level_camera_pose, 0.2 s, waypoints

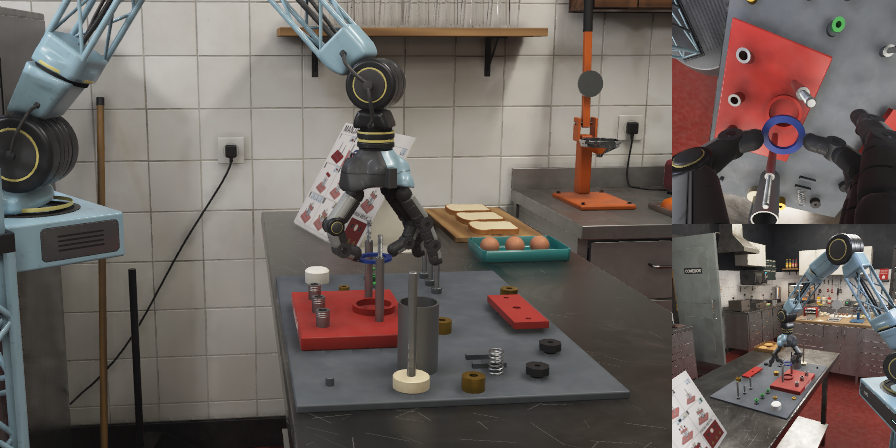R 64 335 1391, 0 100 0, 93 0 38, 47, tips 0 -37 160, 30 95 176, 0 34 160, -30 95 176. Base. Camera 465, 0 20 98, 100 0 0
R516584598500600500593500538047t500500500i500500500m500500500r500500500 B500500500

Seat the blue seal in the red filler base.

R516595598501600500592500538033t500505498m500494498 B500500499
